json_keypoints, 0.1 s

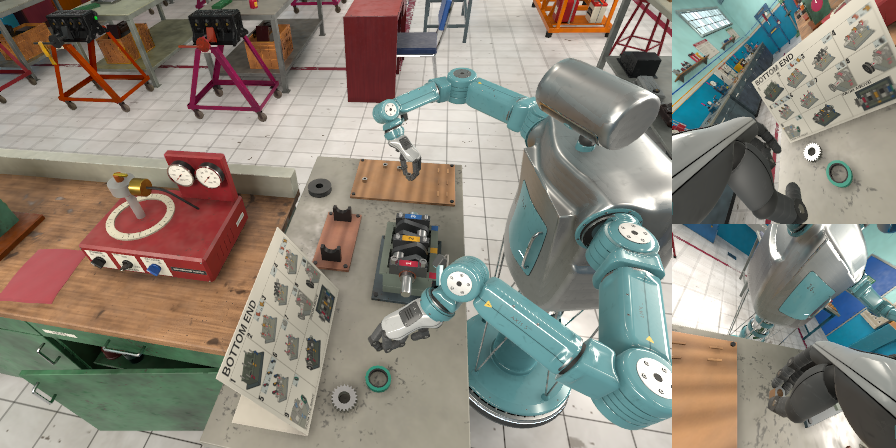R 435 -280 128, 0 -1 -100, -63 78 -1, 11, tips 15 33 124, 24 58 125, 7 59 125. L 508 384 203, 0 0 -100, -95 -31 0, 31, tips 16 -15 108, 16 -79 109, 6 -44 74. Base. Camera 561 781 938, 9 -71 -70, -100 -6 -7
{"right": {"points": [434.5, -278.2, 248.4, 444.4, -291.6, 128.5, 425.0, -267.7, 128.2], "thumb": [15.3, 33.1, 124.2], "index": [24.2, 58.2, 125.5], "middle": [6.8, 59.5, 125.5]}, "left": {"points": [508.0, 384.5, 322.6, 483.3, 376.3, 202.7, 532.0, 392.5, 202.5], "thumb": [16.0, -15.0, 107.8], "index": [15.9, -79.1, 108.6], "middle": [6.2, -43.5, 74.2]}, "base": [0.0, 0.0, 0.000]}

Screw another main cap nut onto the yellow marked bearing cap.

{"right": {"points": [446.6, -218.3, 268.4, 452.4, -226.9, 148.4, 441.0, -210.4, 148.4], "thumb": [15.9, 44.1, 120.6], "index": [23.4, 54.2, 124.5], "middle": [6.5, 54.3, 123.4]}, "left": {"points": [508.2, 384.4, 322.5, 483.7, 376.2, 202.6, 532.1, 392.2, 202.4], "thumb": [16.0, -14.9, 107.9], "index": [15.6, -78.6, 108.8]}, "base": [0.2, -0.1, 0.000]}
